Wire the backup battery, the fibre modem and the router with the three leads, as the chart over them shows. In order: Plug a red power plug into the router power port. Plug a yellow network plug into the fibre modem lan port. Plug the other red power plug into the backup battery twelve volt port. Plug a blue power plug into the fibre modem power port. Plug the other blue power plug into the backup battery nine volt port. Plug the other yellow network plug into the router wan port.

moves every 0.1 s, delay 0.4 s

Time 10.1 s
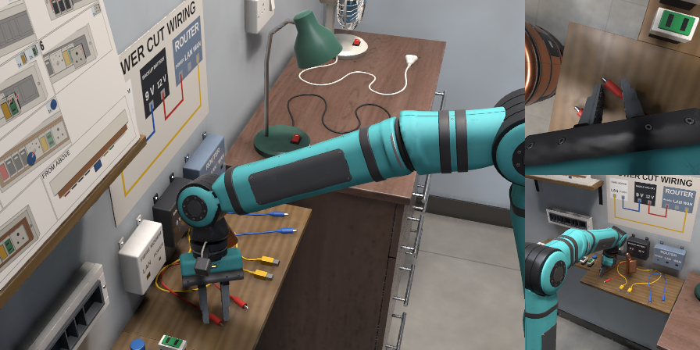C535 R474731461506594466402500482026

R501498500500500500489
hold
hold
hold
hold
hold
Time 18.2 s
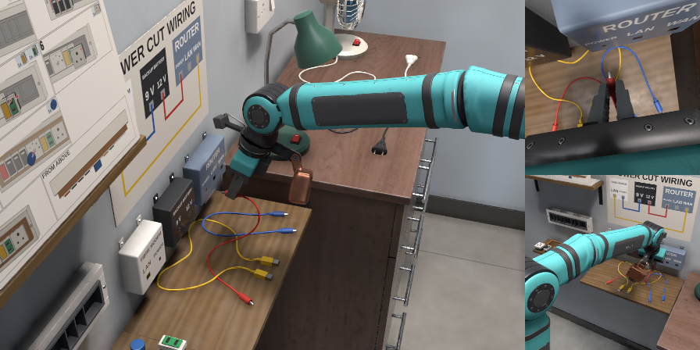C535 R480706526466594511530500595011

R501499498
hold
hold
hold
R500498499
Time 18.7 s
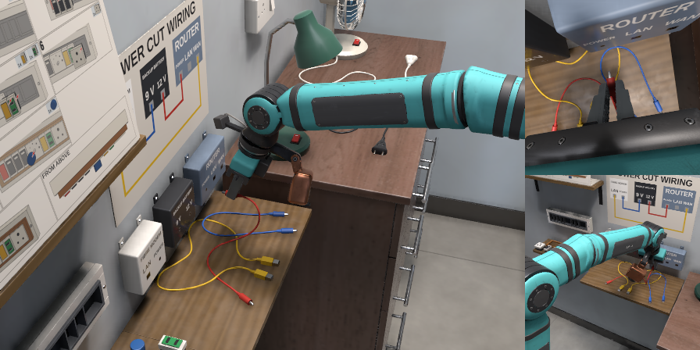C535 R480706527466593511531500595011

hold
hold
hold
hold
hold
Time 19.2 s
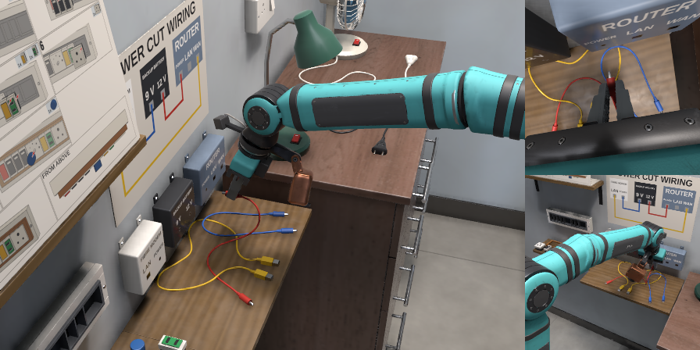C535 R480706526466593511531500595011

hold
R499499500
R497499501
R495499501
R494499502
R494499501
R494499502
